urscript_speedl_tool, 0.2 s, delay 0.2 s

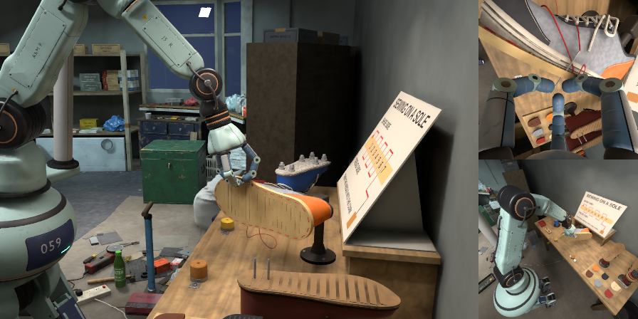R 4 301 992, 33 94 -7, 66 -28 -69, 14, tips 0 -15 133, 13 7 133, -13 8 132. Base. Camera 505, 0 23 97, 100 0 0

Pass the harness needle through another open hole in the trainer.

speedl(in_tool([0.001, 0.002, 0.001, 0.00, 0.00, 0.00]), a=5)
rq_move(231)
set_thumb([0.000, 0.000, 0.000])
set_index([0.000, 0.000, 0.000])
set_middle([0.000, 0.000, 0.000])
set_base([0.000, 0.000, 0.00])
